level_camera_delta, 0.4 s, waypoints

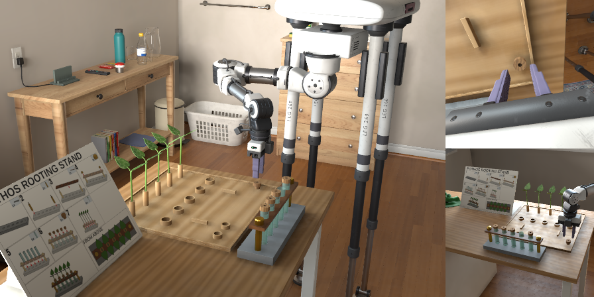R 133 707 1658, 0 100 0, 38 0 93, 37. Base. Camera 775, 1 35 94, 100 -2 0

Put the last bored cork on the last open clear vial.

R498536501500500500500 B500500500
